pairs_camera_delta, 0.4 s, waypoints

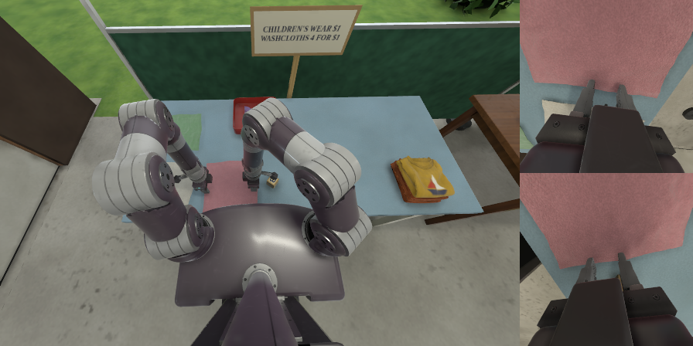R -28 55 856, -1 42 91, -3 -91 42, 42. L -254 65 860, 0 42 91, 2 91 -42, 42. Base. Camera 843, 0 -42 -91

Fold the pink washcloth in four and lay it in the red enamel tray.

R: position x=+3 y=+12 z=+20 rotation rx=-0.5 ry=+0.0 rz=-0.1 | L: position x=+1 y=+5 z=+13 | base forward=+0 left=+0 turn_left=+0.0
